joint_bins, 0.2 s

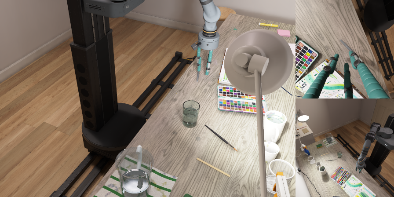R joints 45 -72 73 81 -7 29 -85, 548 75 800, 1 0 -100, -97 -24 -1, 42. Torso joints 864. Base. Camera 912 -1254 1674, -36 69 -62, 89 46 0

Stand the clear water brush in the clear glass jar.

138 125 125 138 128 121 127 86 127 128 128 128
